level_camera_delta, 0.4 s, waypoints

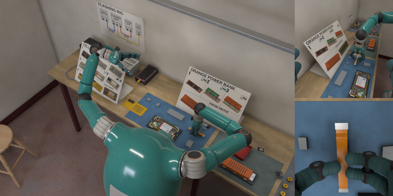R 261 1584 1091, 1 100 1, -55 1 -83, 5, tips 0 -13 129, 12 10 130, -12 9 130. L -112 1187 1296, 93 30 -23, -25 4 -97, 126, tips 0 75 145, 12 -74 147, -12 -74 147. Base. Camera 1609, -2 75 66, 100 3 0

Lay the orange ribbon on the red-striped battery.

R433446509530501499495t500502499i500498499m500499499 L500500500 B500500500
